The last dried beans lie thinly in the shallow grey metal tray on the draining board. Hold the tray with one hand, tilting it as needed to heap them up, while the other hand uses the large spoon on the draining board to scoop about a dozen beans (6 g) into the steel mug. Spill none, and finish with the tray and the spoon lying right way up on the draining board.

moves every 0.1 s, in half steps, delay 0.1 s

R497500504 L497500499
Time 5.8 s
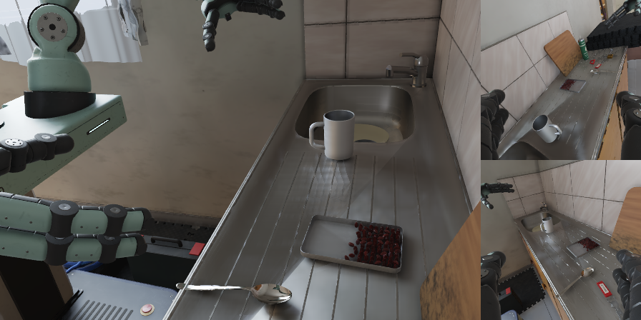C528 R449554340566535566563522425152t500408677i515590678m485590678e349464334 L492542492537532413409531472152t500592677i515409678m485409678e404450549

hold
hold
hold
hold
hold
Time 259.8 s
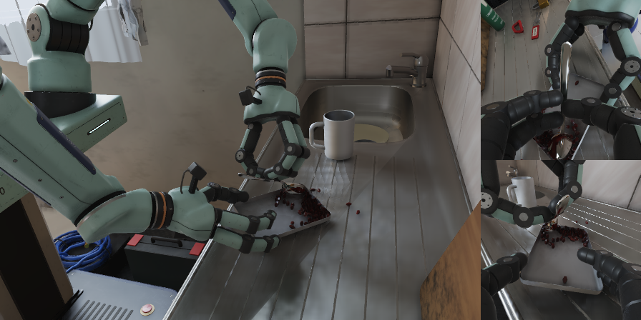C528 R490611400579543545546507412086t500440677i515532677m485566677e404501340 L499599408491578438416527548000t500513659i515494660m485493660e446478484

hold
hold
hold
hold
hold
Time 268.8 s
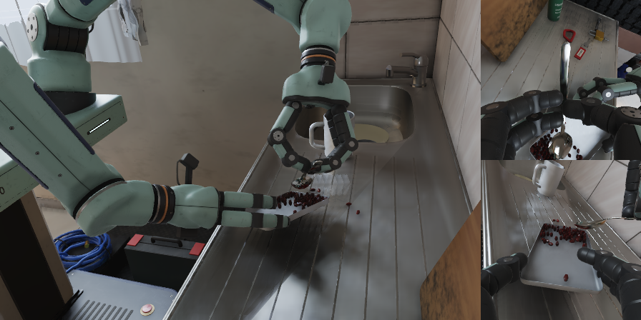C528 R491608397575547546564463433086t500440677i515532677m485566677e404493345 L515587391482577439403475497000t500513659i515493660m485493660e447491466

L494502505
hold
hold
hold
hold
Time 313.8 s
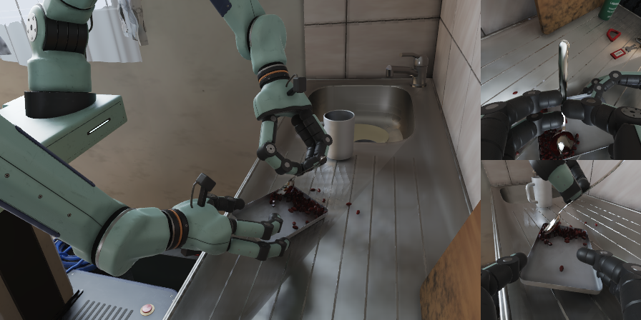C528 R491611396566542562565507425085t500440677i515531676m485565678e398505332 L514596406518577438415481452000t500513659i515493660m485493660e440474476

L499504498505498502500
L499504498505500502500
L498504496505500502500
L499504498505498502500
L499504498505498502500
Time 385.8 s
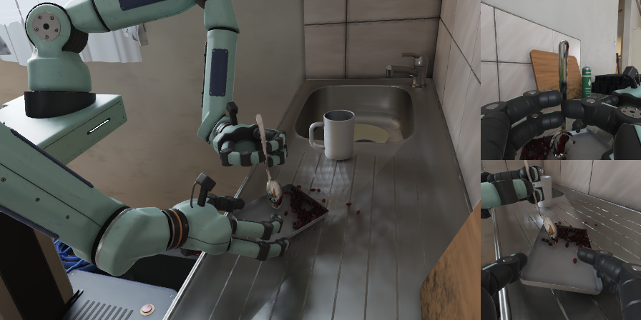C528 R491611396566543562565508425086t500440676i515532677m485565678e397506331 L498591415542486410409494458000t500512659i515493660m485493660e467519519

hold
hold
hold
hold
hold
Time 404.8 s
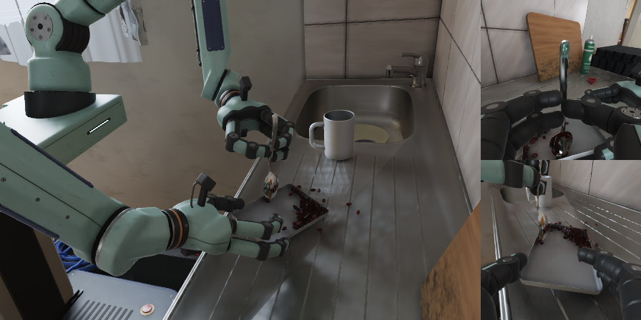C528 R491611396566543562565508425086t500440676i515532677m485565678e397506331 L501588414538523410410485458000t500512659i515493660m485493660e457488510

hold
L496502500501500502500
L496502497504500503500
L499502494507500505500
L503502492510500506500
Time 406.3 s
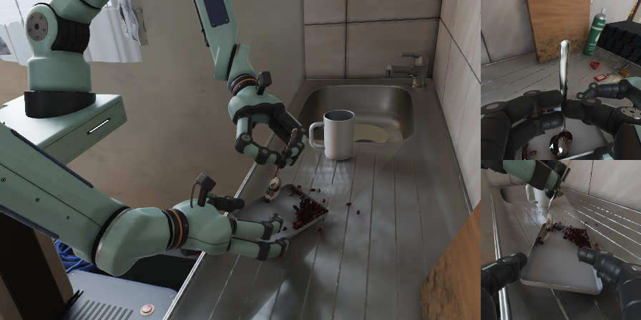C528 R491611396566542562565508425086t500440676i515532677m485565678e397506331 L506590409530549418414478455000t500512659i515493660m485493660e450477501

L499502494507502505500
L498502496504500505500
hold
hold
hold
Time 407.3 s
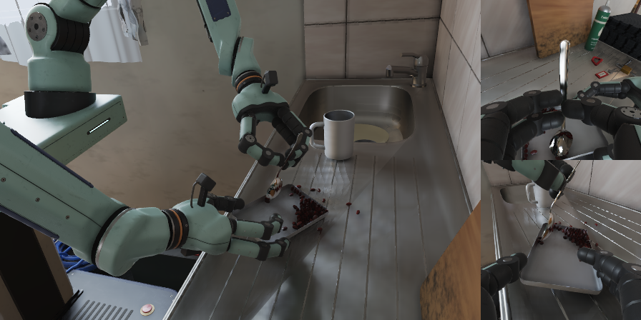C528 R491611396566543562565508425086t500440676i515532677m485565678e397506331 L506591408528553420414477455000t500512659i515493660m485493660e449476501

hold
hold
hold
hold
hold
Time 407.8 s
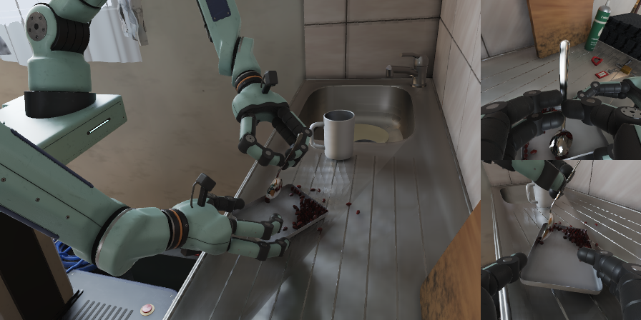C528 R491611396566543562565508425086t500440676i515532677m485565678e397506331 L506591408528553420414477455000t500512659i515493660m485493660e449476501

hold
hold
hold
hold
hold
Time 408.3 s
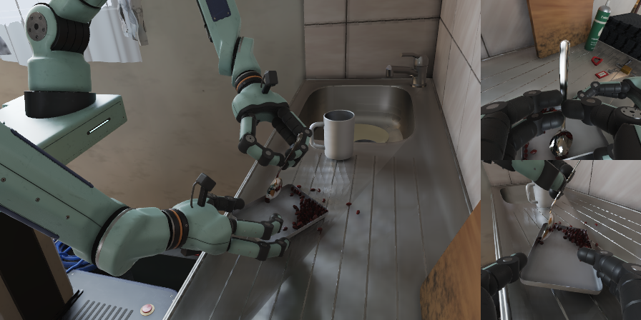C528 R491611396566543562565508425086t500440676i515532677m485565678e397506331 L506591408528553420414477455000t500512659i515493660m485493660e449476501

hold
hold
hold
hold
hold
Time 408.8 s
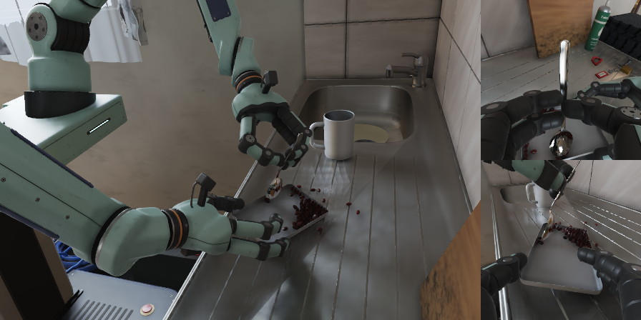C528 R491611396566543562565508425086t500440676i515532677m485565678e397506331 L506591408528553420414477455000t500512659i515493660m485493660e449476501

hold
hold
hold
hold
hold
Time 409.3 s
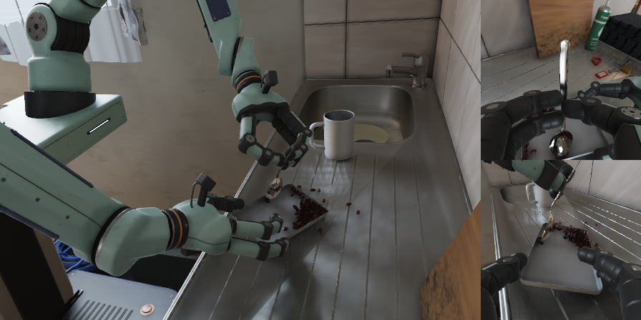C528 R491611396566543562565508425086t500440676i515532677m485565678e397506331 L506591408528553420414477455000t500512659i515493660m485493660e449476501

hold
hold
hold
hold
hold
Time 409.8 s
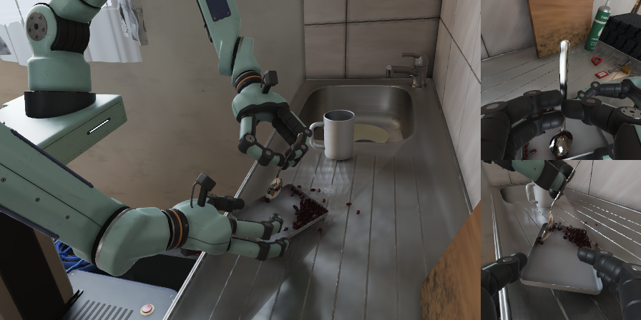C528 R491611396566543562565508425086t500440676i515532677m485565678e397506331 L506591408528553420414477455000t500512659i515493660m485493660e449476501

hold
hold
hold
hold
hold
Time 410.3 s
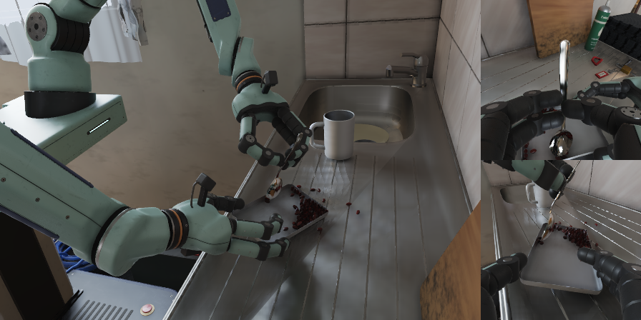C528 R491611396566543562565508425086t500440676i515532677m485565678e397506331 L506591408528553420414477455000t500512659i515493660m485493660e449476501

hold
hold
hold
hold
hold
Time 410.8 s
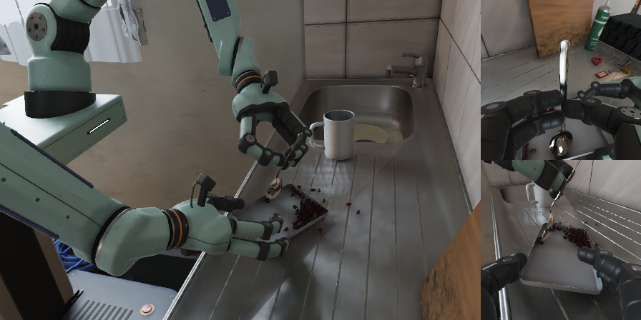C528 R491611396566543562565508425086t500440676i515532677m485565678e397506331 L506591408528553420414477455000t500512659i515493660m485493660e449476501

hold
hold
hold
hold
L492500502496500497500
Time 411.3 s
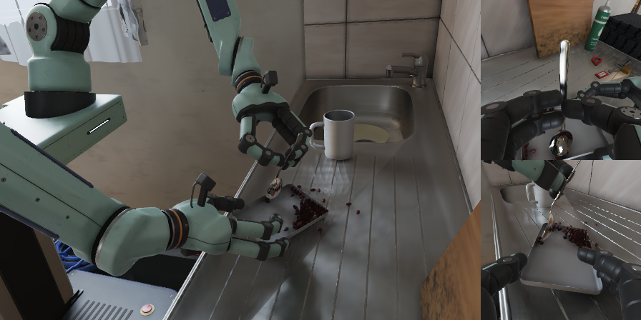C528 R491611396566543562565508425086t500440676i515532677m485565678e397506331 L506591408528553420414477455000t500512659i515493660m485493660e449476501

L488500503495500494500
L486500509489500492500
L486498511486500489500
L486498516482500486500
L485496514481498485500
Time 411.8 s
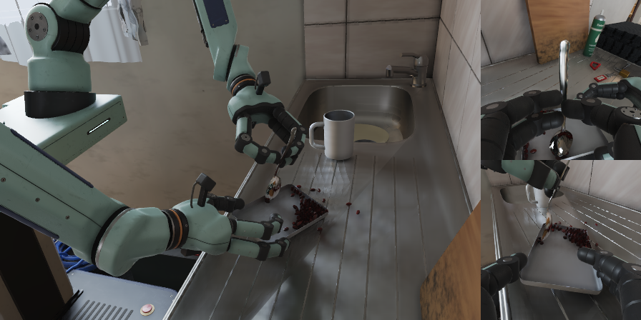C528 R491611396566543562565508425086t500440676i515532677m485565678e397506331 L505590410531545416413479456000t500512659i515493660m485493660e450478502

L484500517481498485500
L483500515480500485500
L484504517480500485500
L485506519480500485500
L482506518481500485500
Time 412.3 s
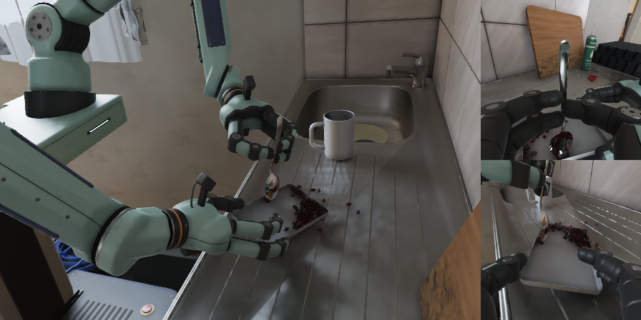C528 R491611396566543562565508425086t500440676i515532677m485565678e397506331 L502589414538523410411484458000t500512659i515493660m485493660e457488509

L483506519481498485500
L482506518480498485500
L482508518480500485500
L482508518481500485500
L483508520481500485500
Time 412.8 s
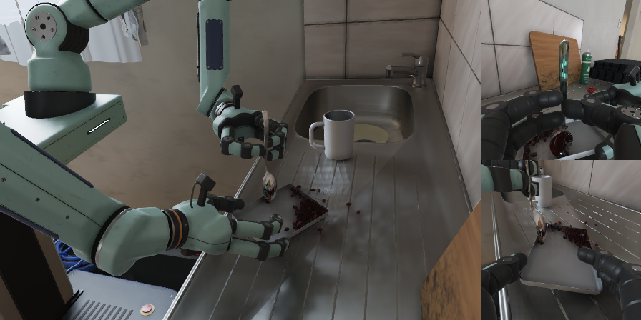C528 R491611396566543562566507425086t500440676i515532677m485565678e397506331 L498589418541505409410489459000t500512659i515493660m485493660e462500515

L482508518481500485500
L484508517481500485500
L485506514485500487500
L487506511489500492500
L492504506
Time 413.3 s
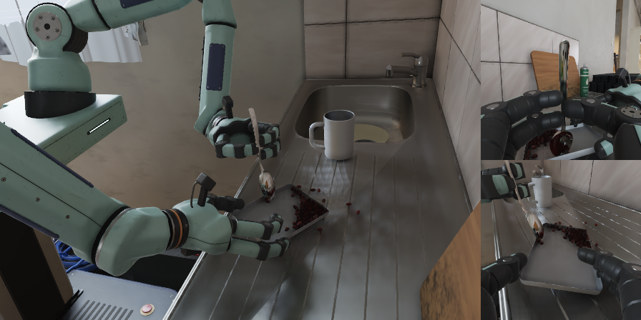C528 R491611396566543562565507425086t500440676i515532677m485565678e397506331 L495589422541486410409494459000t500512659i515494660m485493660e466518524

L494502505
hold
hold
hold
hold
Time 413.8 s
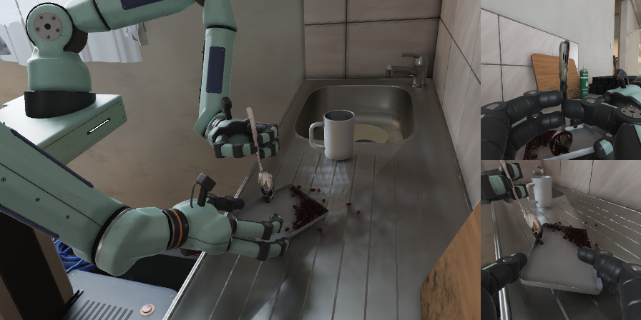C528 R491611396566543562565508425086t500440676i515532677m485565678e397506331 L495589423541485410409494459000t500512659i515494660m485493660e466518525

hold
hold
hold
hold
hold
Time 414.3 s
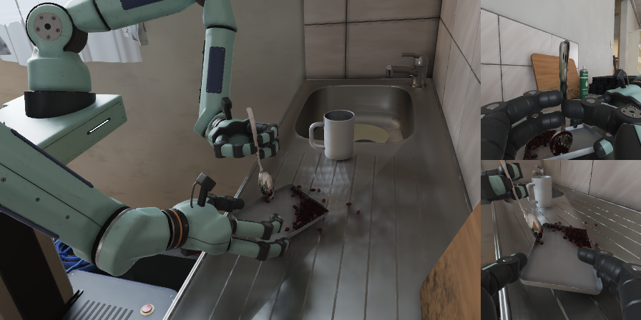C528 R491611396566543562565508425086t500440676i515532677m485565678e397506331 L495589423541485410409494459000t500512659i515494660m485493660e466518525

hold
hold
L495502503
L493502504
hold
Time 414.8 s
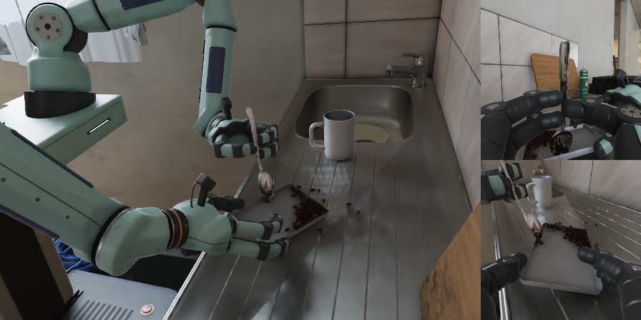C528 R491611396566543562565508425086t500440676i515532677m485565678e397506331 L494589423541485410409494459000t500512659i515494660m485493660e466518525

L495502503
hold
hold
hold
hold
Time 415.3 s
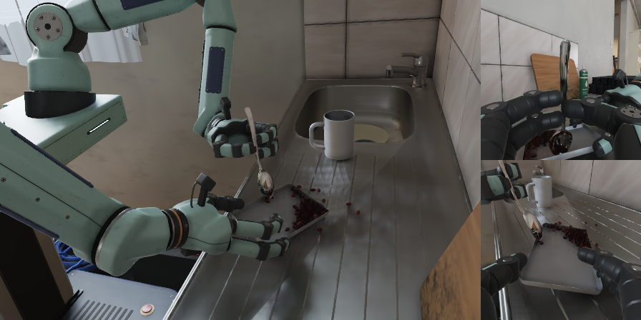C528 R491611396566543562565508425086t500440676i515532677m485565678e397506331 L494589423541485410409494459000t500512659i515494660m485493661e466518525

hold
hold
hold
hold
L497502504
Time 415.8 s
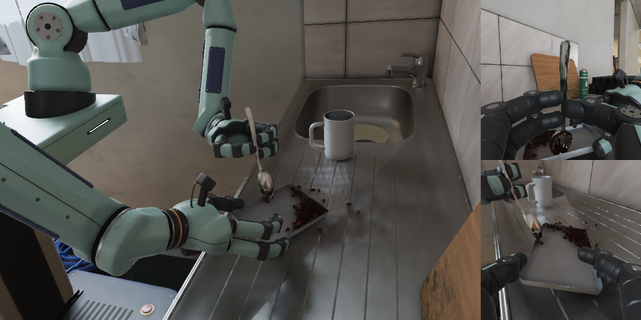C528 R491611396566543562565508425086t500440676i515532677m485565678e397506331 L494589423541485410409494459000t500512659i515494660m485493661e466518525

hold
L497502504
L497502504
L496502502
L493502499
